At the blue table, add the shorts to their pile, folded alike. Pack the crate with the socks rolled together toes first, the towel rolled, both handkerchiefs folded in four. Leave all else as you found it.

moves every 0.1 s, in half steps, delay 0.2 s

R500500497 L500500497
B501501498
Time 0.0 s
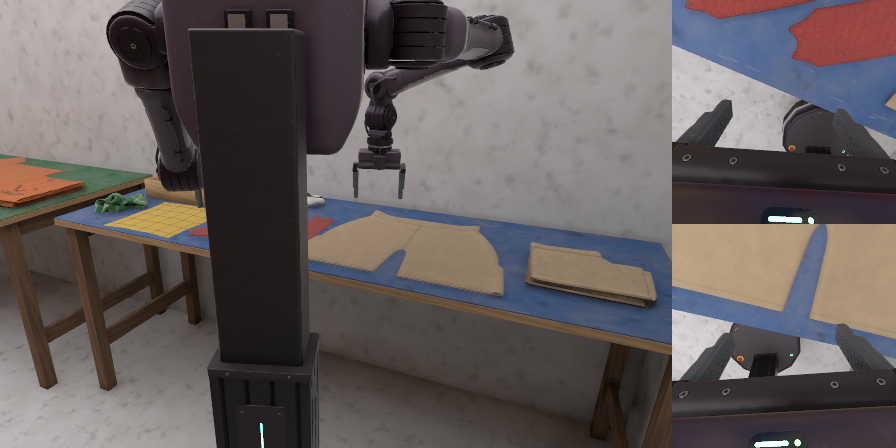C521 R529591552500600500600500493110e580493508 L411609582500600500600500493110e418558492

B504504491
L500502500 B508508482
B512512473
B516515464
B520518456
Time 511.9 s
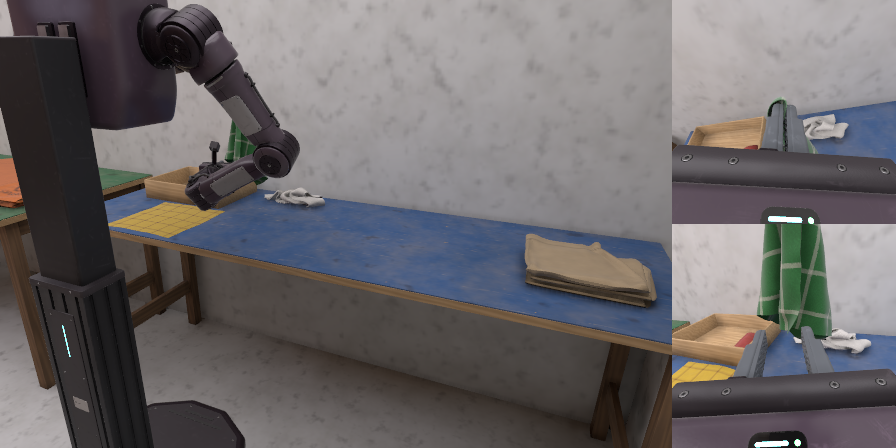C521 R412583619506500600600500494036e466553515 L422525644528534590586532461002e322522608

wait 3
R500502500
R501502506501502498500
R501504511501504498497
R502506520500506500500e483502517
R505506525500508500500e481504520
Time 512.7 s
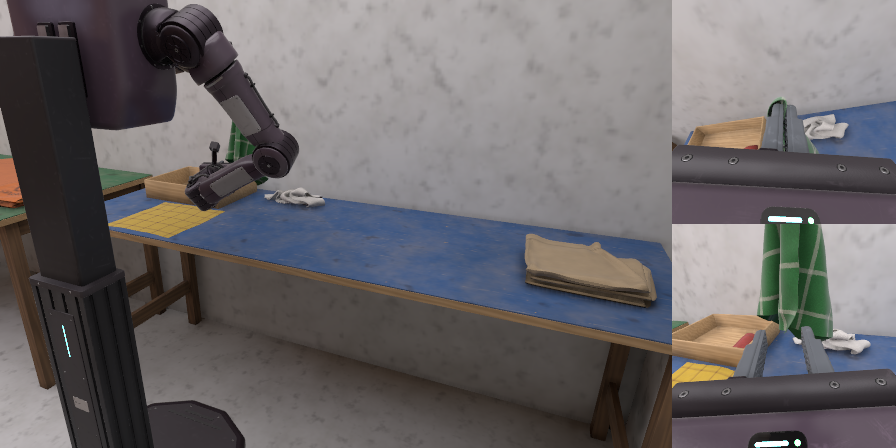C521 R412583620507500600600500493036e464554516 L422525644528534590586532461002e322522608

R504506527500508500500e479504519
R503504528
R504500529500502500500
R504502527
R501502521
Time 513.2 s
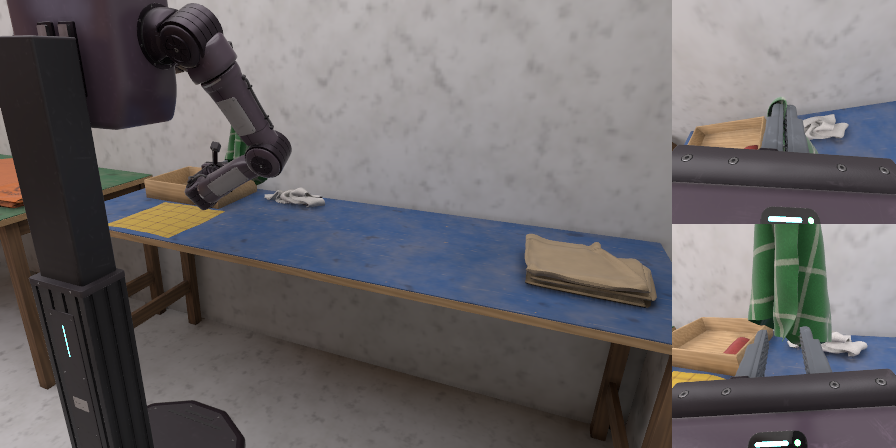C521 R414584628512499599599500488033e460555521 L422525644528534590586532461002e322522608

R501502514
R501502506
hold
hold
R500502500500500500496
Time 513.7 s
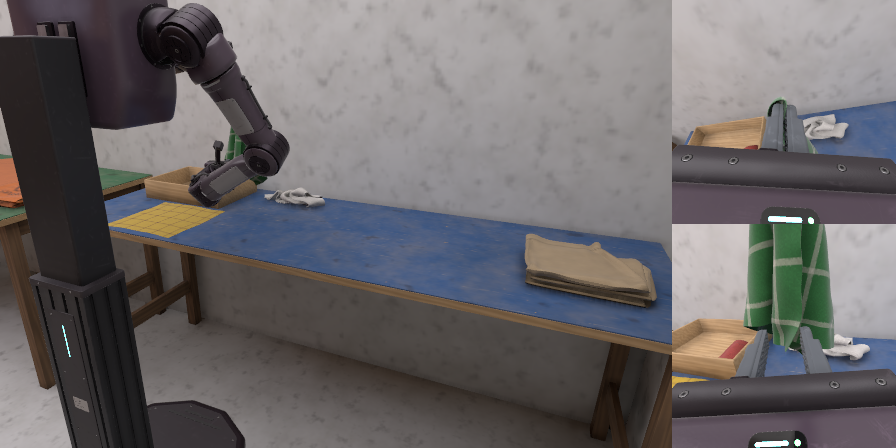C521 R414584632512500599599500488033e459554522 L422525644528534590586532461002e322522608

hold
R500502500
R500502500
R500504500
R500504500500500500496
hold
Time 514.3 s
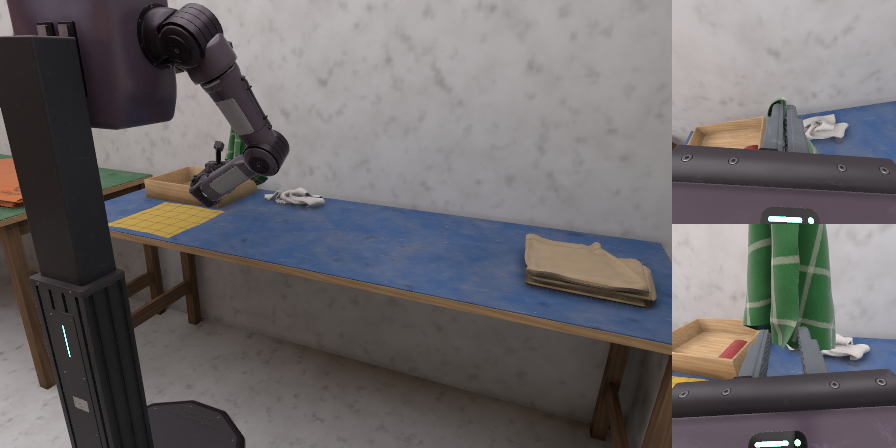C521 R414585633512500599599500488029e458554522 L422525644528534590586532461002e322522608

R501502498500500500496
hold
R500500500500500500496
R498500499
R498502499500500500496
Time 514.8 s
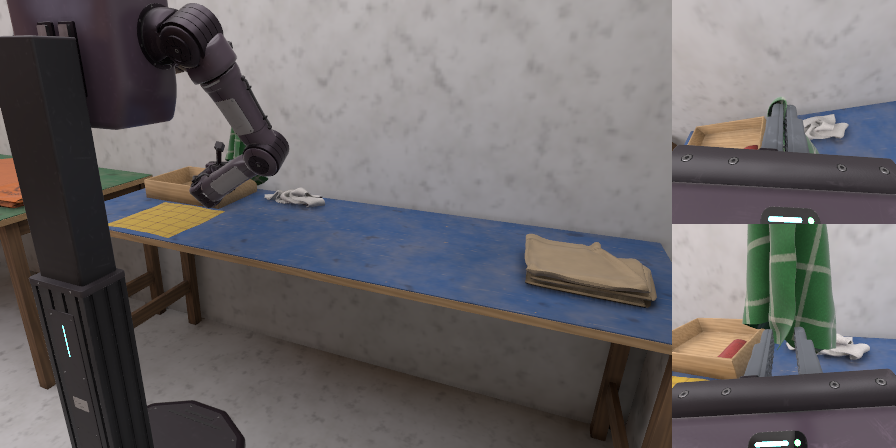C521 R415585633512500599599500488018e458554522 L422525644528534590586532461002e322522608

R500502497
R500500497500500500496
hold
R498502499500500500497
hold
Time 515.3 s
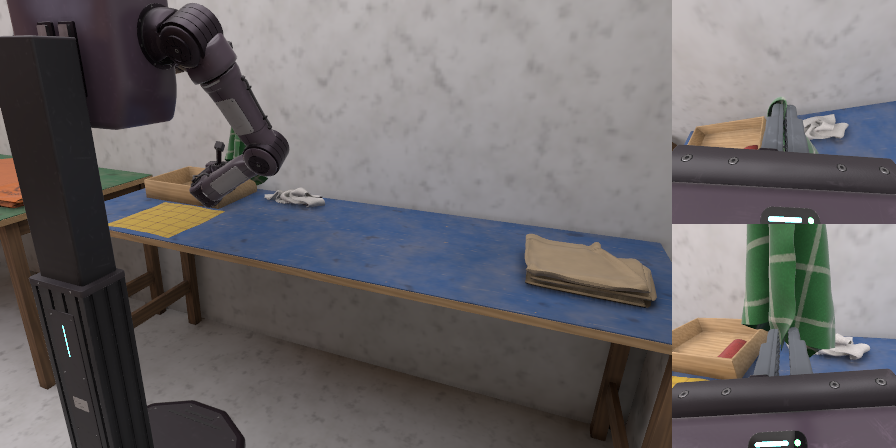C521 R415585633512500599599500488009e458554522 L422525644528534590586532461002e322522608

R500500497502500501497
R500500497
hold
hold
hold
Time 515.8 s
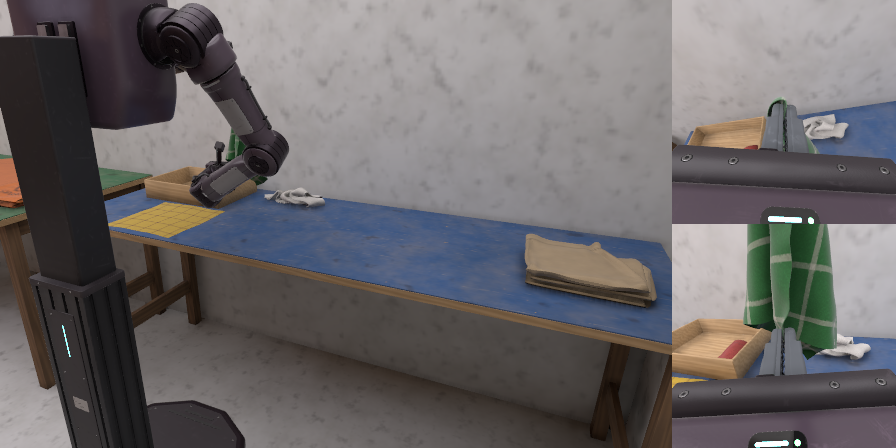C521 R414585633512500599599500488002e458555522 L422525644528534590586532461002e322522608

R500502497500500500506
hold
hold
R498500499
hold
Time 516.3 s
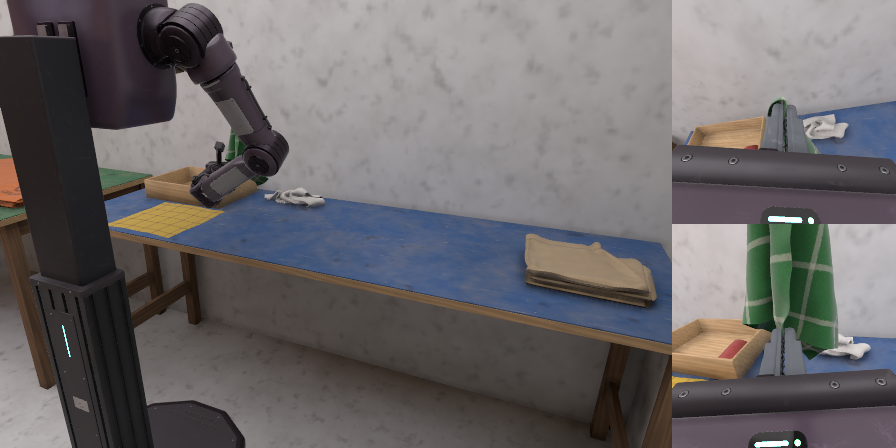C521 R415585633512500599599500488002e458555522 L422525644528534590586532461002e322522608

hold
hold
hold
hold
hold
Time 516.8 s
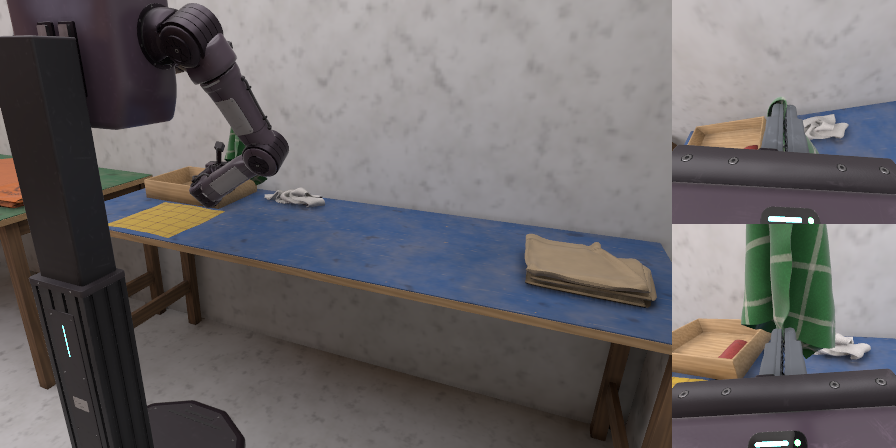C521 R414585633512500599599500488002e458555522 L422525644528534590586532461002e322522608

hold
hold
hold
hold
hold
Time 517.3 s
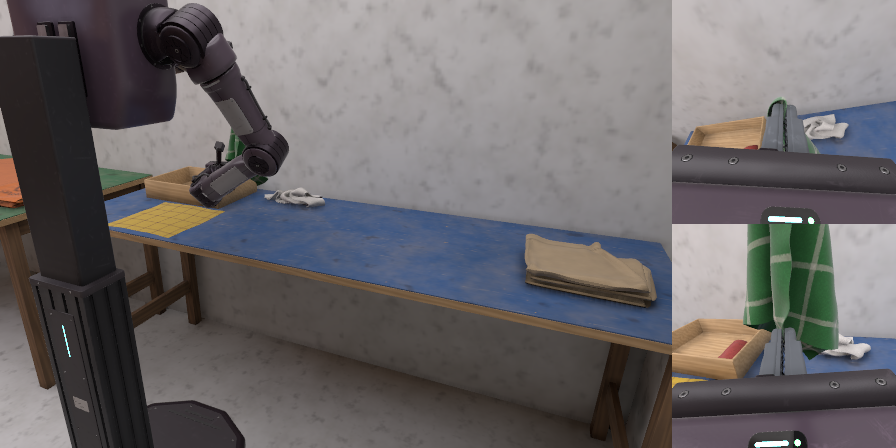C521 R414585633512500599599500488002e458555522 L422525644528534590586532461002e322522608

R504496495499498494500 L495504496495502496500
R510492490498496490500 L491508495491502492500
R516486487496492486500 L484514494486504489500
R520482485496490483500 L481518492483506486500
R520480485494488482500 L481520492481506485500
R518480484494488482500e555464493 L481518492481506485500
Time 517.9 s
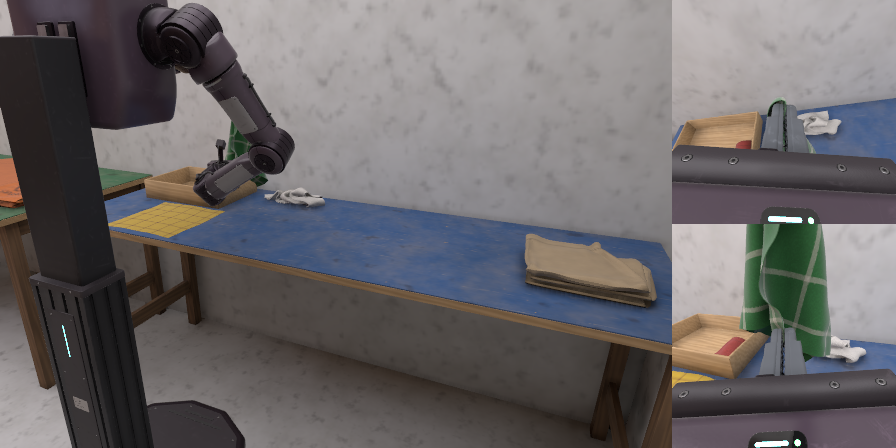C521 R417583631508501600599492492002e466551520 L420528643533539586587523457002e317529604

R521480484494490482500 L481518492481506485500e482546465
R523480485494490482500 L479518493481506485500e485546462
R520480485494488482500 L479518493480506483500e490548455
R518480484495488481500 L479518491480506483500e495548452
R520480485495490481500 L479518491481506485500e498544455
